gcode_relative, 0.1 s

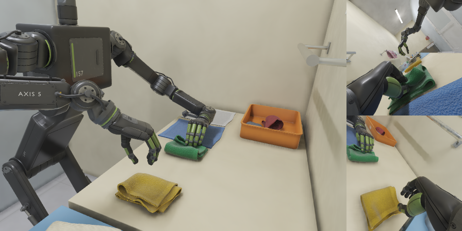R 444 -199 958, 14 9 -99, 81 57 17, 22, tips 15 28 124, 21 65 125, 4 66 126, -12 66 122, -28 68 110. L 452 158 850, 2 -71 -70, -1 70 -71, 1, tips 15 -35 125, 21 -50 126, 4 -51 127, -13 -48 121, -27 -49 109. Base. Camera 739 -710 1293, -36 87 -34, 91 40 5

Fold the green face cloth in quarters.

T1 G91 G1 X0.0 Y0.0 Z0.0 A0.0 B0.0 C0.0 S22.4
T2 G91 G1 X0.1 Y-1.0 Z2.0 A0.0 B0.0 C0.0 S0.0
T2 M100 (thumb) -1.0 11.0 4.0
T2 M100 (index) 1.0 -12.0 4.0
T2 M100 (middle) -1.0 -10.0 2.0
T2 M100 (ring) 0.0 -8.0 0.0
T2 M100 (little) 1.0 -4.0 0.0
